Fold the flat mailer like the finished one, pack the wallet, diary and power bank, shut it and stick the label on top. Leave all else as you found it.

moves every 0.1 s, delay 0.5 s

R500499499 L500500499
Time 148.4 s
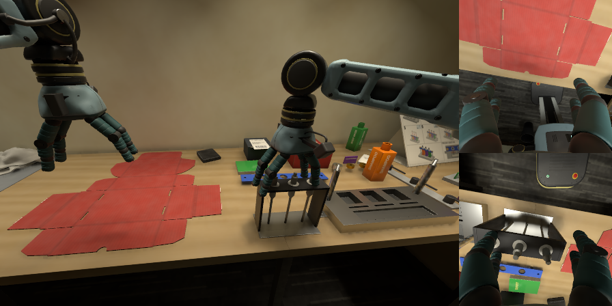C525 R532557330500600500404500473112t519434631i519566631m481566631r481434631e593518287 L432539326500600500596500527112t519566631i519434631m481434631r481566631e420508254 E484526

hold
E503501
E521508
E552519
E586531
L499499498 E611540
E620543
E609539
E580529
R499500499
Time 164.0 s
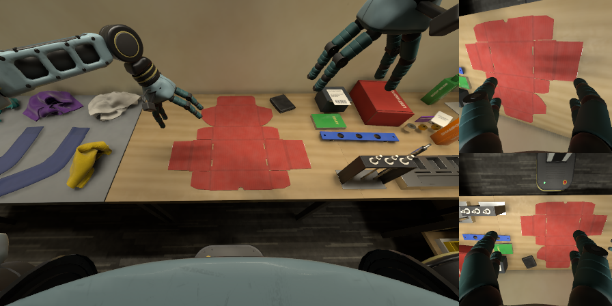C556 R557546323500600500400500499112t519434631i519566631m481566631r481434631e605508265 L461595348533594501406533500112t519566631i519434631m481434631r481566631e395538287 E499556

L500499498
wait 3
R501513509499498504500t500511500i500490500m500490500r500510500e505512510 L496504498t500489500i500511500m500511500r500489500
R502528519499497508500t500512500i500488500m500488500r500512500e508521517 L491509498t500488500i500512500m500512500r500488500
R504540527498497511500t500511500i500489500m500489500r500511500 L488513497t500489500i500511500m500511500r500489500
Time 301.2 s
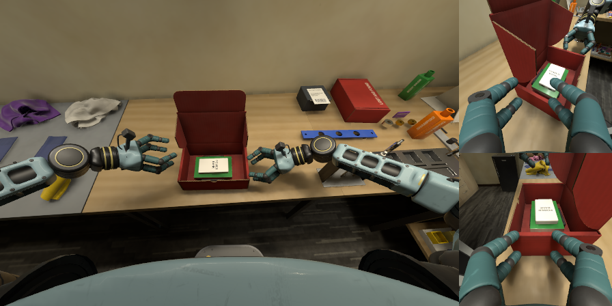C556 R521629321412548498497500600048t519468631i519532631m481532631r481468631e616577268 L449608324573552544551502414046t519528631i519467632m481471631r481528631e372554240 E499556

L529442521500512539500m500499500e538467589
Ri500499500 L542451524502504536500r500501500e552457585
L551459526505499534500
Rt497496501 L559469525506497529500
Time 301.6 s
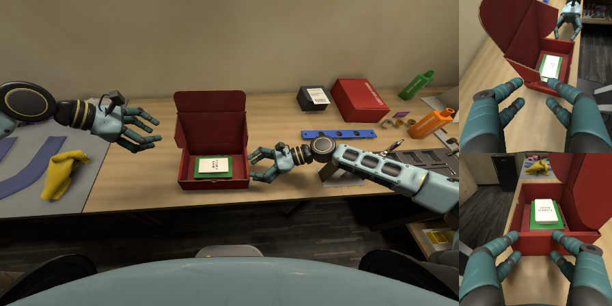C556 R521629321412548498498500600048t518468631i519532631m481532631r481468631e616577267 L446587327558577527527513405035t519524631i519474631m481475631r481525631e372552245 E499556

L563479522505498521500
L567490517503498512500
L568498514
L557502509e551491521
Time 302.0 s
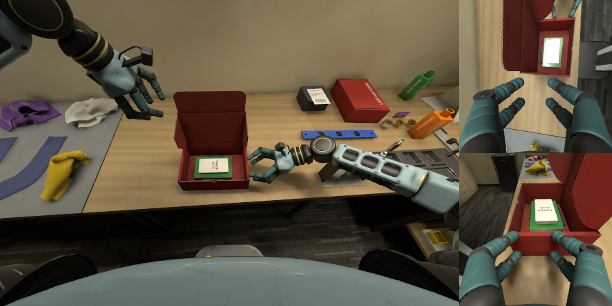C556 R521629321412548498498500600049t518467631i519532631m481532631r481468631e616577267 L454569334523595521506520402035t519526631i519475631m481475631r481525631e383543274 E499556

Ri500500501 L536502505e531494511
hold
hold
hold
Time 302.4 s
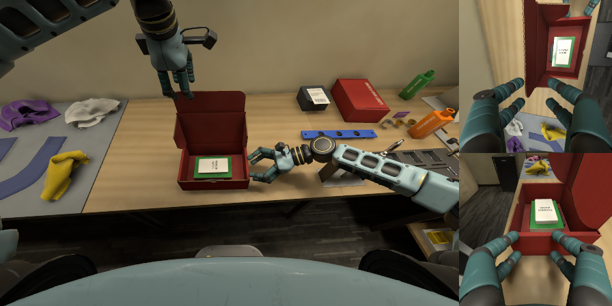C556 R521629321412548498498500600049t518467631i519532631m481532631r481468631e616577267 L474563341500597525503525403035t519526631i519475631m481475631r481525631e406531293 E499556

hold
hold
L499501501
hold
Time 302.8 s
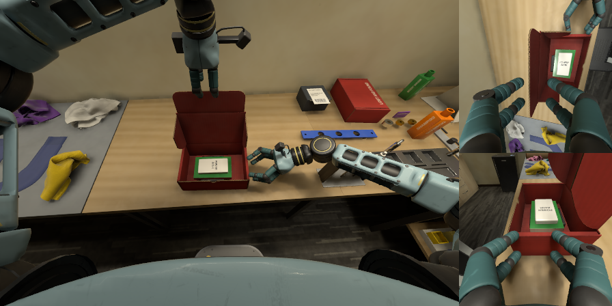C556 R520629321412548498498500600048t518468631i519532631m481532631r481468631e616577267 L486563343499597526503526403035t519526631i519475631m481475631r481525631e419528299 E499556

L499501501
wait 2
L499510503501500500500t500499500i500503499m500503499r500496499
L499519506t500494499i500510498m500511498r500489497
Rt498496501 L499524506502500500500t500498500i500504499m500504499r500495499
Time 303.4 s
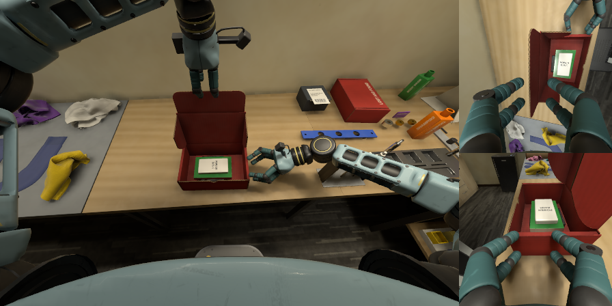C556 R521629321412548498498500600048t518468631i519532631m481532631r481468631e616577267 L486563343499597526503526403035t519526631i519475631m481475631r481525631e419529299 E499556

L499523504t500493498i500511497m500511497r500489497
L500521502t500501501i500496501m500496501r500504501
L499519501t500497501i500501502m500501502r500499502
L499513500i500500502m500495502r500499502
L499507500t500496501r500497501
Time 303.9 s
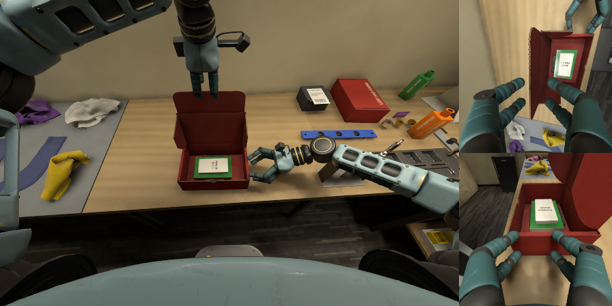C556 R521629321412548498498500600048t518468631i519532631m481532631r481468631e616577267 L486566344499596527503527404031t519524630i519477630m481478630r481522630e419530299 E499556

Lt500495500i500504500r500495500
Lt500495500i500504500r500495500
Lt500495500i500504500r500495500
Lt500495500i500504500r500495500
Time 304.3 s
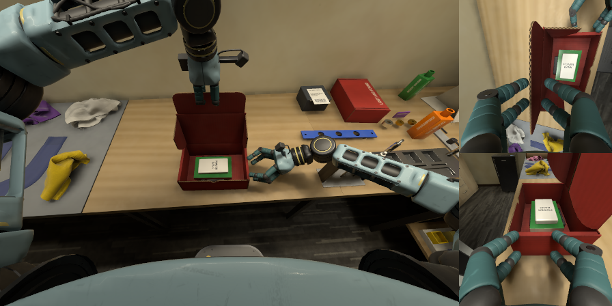C556 R521629321412548498497500600048t519468631i519532631m481532631r481468631e616577267 L486573345499596528503528404025t519521631i519481630m481481630r481518630e418533300 E499556

Ri500501500 Lt500495500i500504500r500495500
Lt500495500i500504500r500495500
Rt497495501 Lt500495500i500504500r500495500
Lt500495500i500505500r500496500
